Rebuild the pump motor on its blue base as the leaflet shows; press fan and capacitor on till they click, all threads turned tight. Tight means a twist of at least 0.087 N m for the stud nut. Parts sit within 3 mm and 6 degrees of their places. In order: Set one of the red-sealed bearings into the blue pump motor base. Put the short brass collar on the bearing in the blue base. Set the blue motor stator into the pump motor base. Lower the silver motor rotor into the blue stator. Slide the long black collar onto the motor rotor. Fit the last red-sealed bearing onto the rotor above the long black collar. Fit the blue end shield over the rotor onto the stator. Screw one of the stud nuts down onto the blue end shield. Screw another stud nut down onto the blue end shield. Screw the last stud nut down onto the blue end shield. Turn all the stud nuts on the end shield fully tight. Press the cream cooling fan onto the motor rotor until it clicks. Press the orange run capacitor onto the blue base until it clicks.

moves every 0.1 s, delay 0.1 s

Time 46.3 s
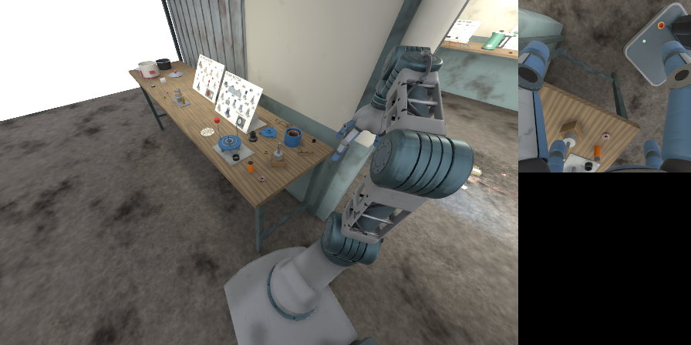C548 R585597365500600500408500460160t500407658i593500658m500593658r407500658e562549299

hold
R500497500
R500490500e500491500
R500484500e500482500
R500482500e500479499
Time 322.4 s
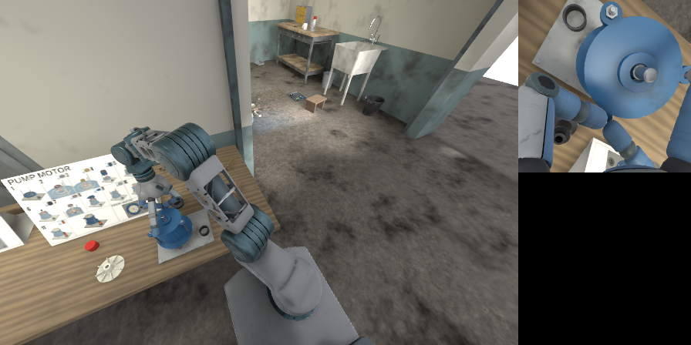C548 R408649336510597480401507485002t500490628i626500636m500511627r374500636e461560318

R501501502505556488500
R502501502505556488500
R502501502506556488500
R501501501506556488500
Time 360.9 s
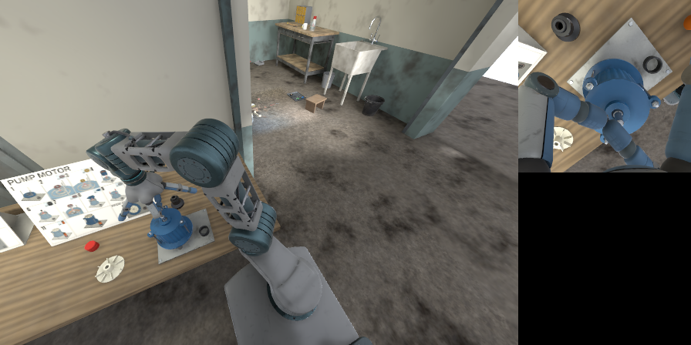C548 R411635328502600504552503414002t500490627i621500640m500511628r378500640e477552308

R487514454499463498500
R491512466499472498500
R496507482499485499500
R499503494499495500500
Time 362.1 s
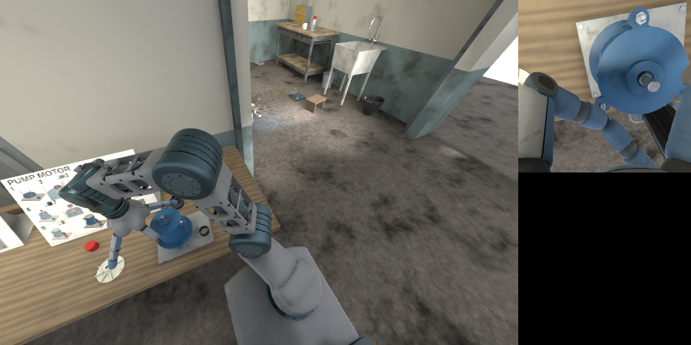C548 R406644311503600504587499450002t500490627i621500640m500511628r378500640e471553302

R501506500
hold
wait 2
R500500500
R500502500
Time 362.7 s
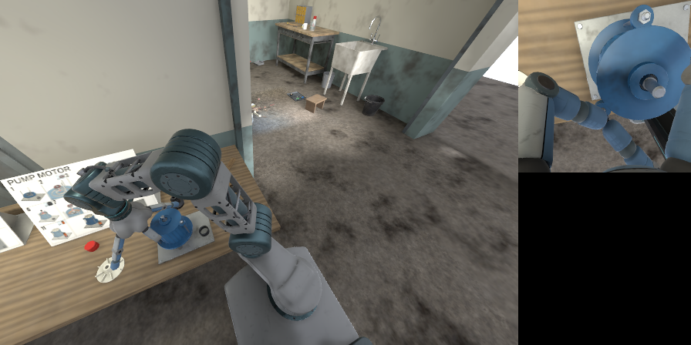C548 R406646311503600504587499450002t500490627i621500640m500511628r378500640e470553302

R500503500
R500503500
R500503500
R500504500
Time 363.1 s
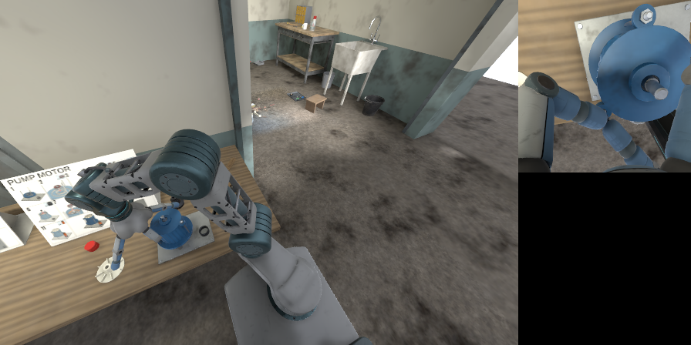C548 R405647311503600504587499450002t500490627i621500640m500511628r378500640e469554302

R500504500
R500504500
hold
hold
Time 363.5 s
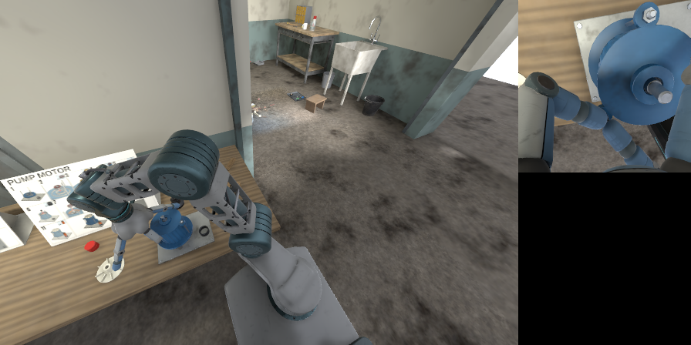C548 R405649311503600504587499450002t500490627i621500640m500511628r378500640e469554302

hold
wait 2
Re502503505
Re503505509
Re503506510
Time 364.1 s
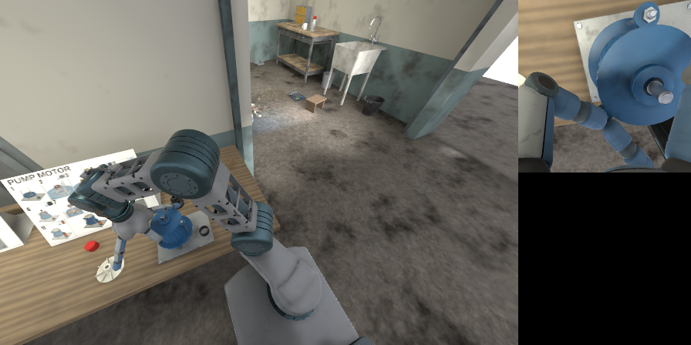C548 R405649311503600504587499450002t500490627i621500640m500511628r378500640e469554303

Re503506509
Re503507508
Re503508508
R500501500500501500500e503508507
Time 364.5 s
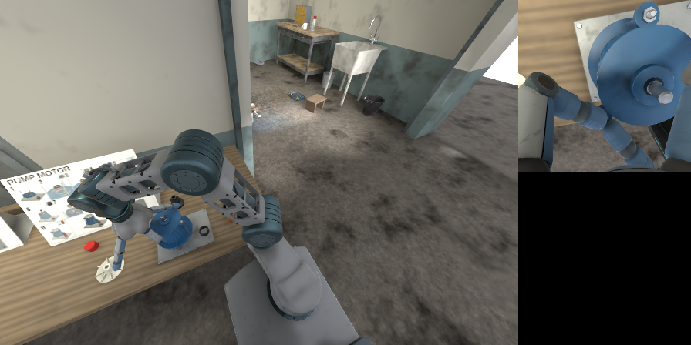C548 R405649311503600504587499450002t500490627i621500640m500511628r378500640e470557307

R500501500502518500500e500505501
R500501500505541500500
R500501500507554501500
R500501500509558502500
